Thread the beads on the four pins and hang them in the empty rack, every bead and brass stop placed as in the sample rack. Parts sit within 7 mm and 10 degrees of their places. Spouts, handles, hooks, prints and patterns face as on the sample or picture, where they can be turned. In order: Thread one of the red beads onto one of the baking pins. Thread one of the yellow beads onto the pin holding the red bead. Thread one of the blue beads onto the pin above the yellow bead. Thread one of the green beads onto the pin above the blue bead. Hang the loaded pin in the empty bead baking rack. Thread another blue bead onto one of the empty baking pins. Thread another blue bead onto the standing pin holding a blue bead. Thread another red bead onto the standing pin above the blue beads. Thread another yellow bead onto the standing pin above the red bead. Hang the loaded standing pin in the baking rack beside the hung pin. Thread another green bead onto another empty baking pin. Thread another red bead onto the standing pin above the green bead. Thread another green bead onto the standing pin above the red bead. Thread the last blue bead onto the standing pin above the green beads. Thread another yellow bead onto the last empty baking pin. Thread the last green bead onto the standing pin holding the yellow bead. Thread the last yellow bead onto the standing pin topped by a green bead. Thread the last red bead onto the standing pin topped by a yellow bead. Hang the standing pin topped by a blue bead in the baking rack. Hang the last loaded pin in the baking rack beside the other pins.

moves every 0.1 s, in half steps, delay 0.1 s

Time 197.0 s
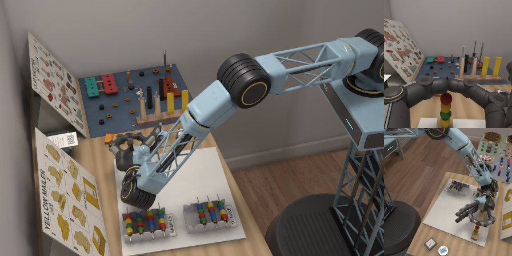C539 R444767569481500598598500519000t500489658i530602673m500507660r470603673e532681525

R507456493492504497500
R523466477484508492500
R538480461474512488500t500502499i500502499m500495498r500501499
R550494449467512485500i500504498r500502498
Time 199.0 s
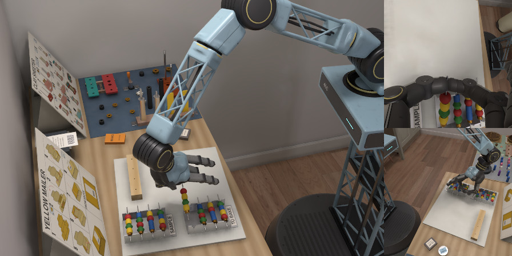C539 R491779522529587539594466507000t500489658i530602673m500506660r470602672e533641554

R518530483477506494500
R507518493486502496500
R503508499
hold
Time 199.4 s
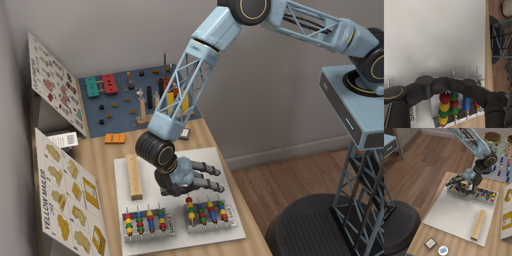C539 R494783519533590529593464508000t500489658i530602673m500506660r470602672e531643559

hold
R498508499496500499500
R498518499494498498500
R500522500492496497500
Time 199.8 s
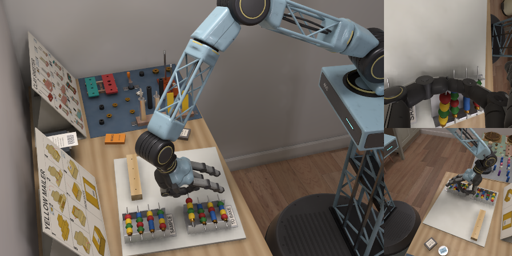C539 R494785519533590528593463510000t500489658i530602673m500506660r470602672e530644560

R501522498492496497500
R501518498491498499500
R499516497491500499500
R500512500489500498500
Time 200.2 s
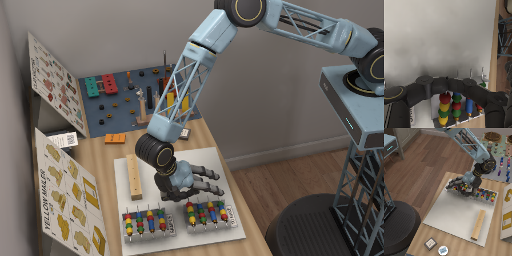C539 R494789518534591523592463513000t500489658i530602673m500506660r470602672e529646563

R500512500487500498500
R501512503485500497500
R501512503485500497500
R499514504485500497500
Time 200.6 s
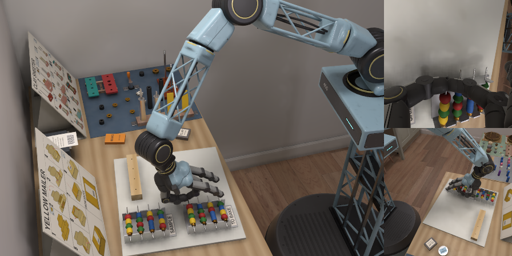C539 R494792518535592515591462517000t500489658i530602673m500506660r470602672e527648569

R501514503485500497500
R501512503487500498500
R499510502489500498500t500501499m500496497r500501500
R499506502m500499499
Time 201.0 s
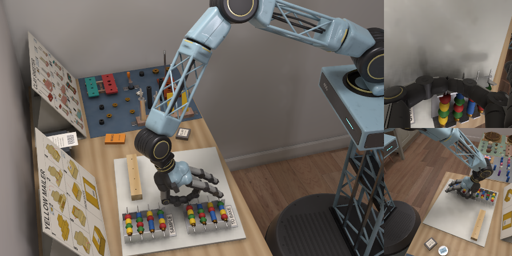C539 R494794519537593507590463520000t500489658i530602673m500506660r470603672e525650575

Rt500499500m500501500r500499500
Rr500499500
Rt500499500m500501500
Rt500498500i500503498m500503500r500503498
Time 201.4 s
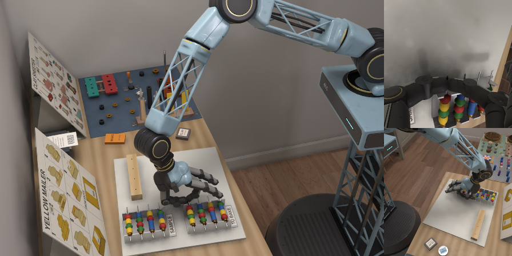C539 R494794519537593506590462520000t500488658i530602673m500507660r470602672e525650575

Rt500495500i500512492m500507500r500512493
Rt500491500i500516490m500509500r500517489
Rt500493500i500516489m500508500r500516489
Rt500496500i500510492r500510492
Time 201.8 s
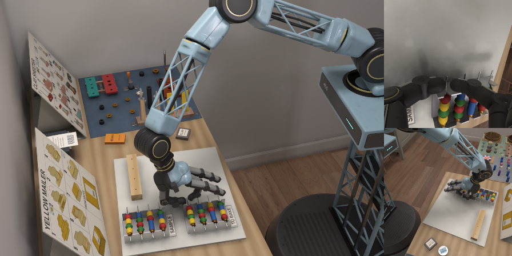C539 R494794519537593506590462520011t500481658i530619662m500516660r470618663e525650576

Ri500505495r500506495
Ri500504496r500504497
Ri500503497
Ri500503497
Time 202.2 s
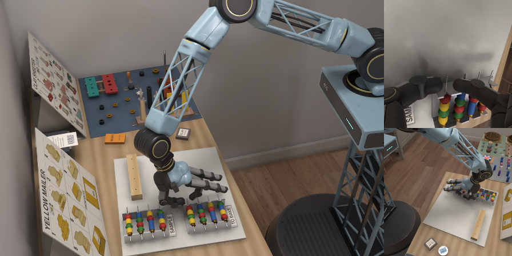C539 R494794519537593506590462520015t500480658i530620661m500518660r470625657e525650575

hold
Ri500503497
Ri500503497
Ri500503497
R500492500
R500478500i500505496
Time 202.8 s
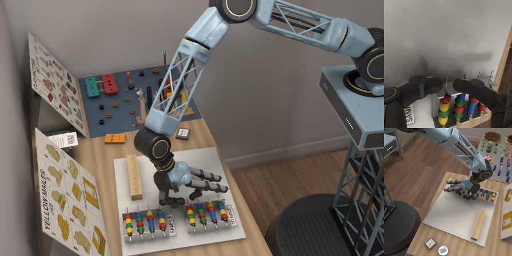C539 R494794519537593506590462520015t500480658i530615665m500518660r470625657e525650576

R501460503t500497500i500506495m500504500
R499446509t500493500m500507500
R497432519t500490500i500505496m500510500
R494418534t500489500i500505496m500511500
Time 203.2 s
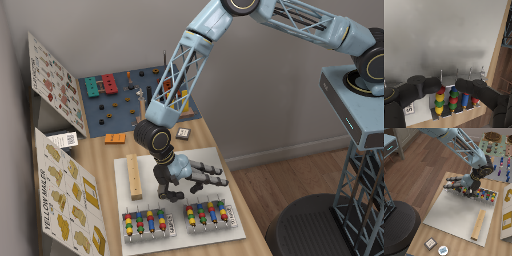C539 R494784520537593506591463520027t500474658i530619662m500524660r470625657e528643578

R493410543t500488501i500505496m500511501
R491406547t500488507i500503497m500511507
R492420540t500490509m500509509
R494440530
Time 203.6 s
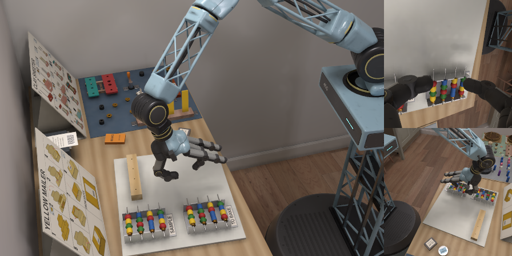C539 R492766529536593506591463520054t500461663i530624658m500538666r470625657e535631586

R499466516
R498486506t500498501
Rt500499500
Rt500500499
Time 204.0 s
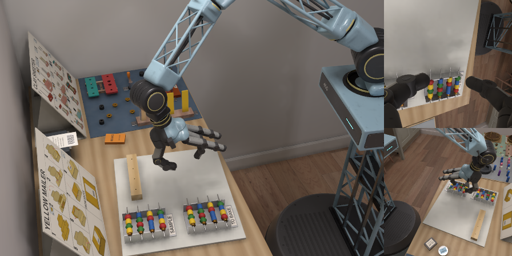C539 R492762531537593506590463521060t500457668i530624657m500540669r470625657e536629587

R500500500
hold
hold
hold
